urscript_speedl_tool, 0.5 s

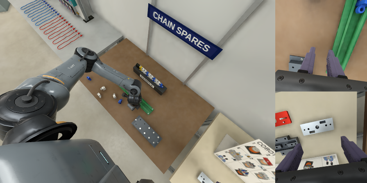R 464 734 -288, 0 100 0, -68 0 73, 94. L -22 846 203, 0 100 0, 72 0 70, 30. Base. Head 47 69. Camera 921, 0 93 36, 100 0 0

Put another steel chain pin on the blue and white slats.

speedl(in_tool([0.000, 0.000, 0.000, 0.00, 0.00, 0.00]), a=5) # right
rq_move(0) # right
speedl(in_tool([-0.217, -0.125, 0.005, 0.00, 0.00, 0.00]), a=5) # left
rq_move(172) # left
set_base([0.000, 0.000, 0.000])
set_head([0.00, 0.00])
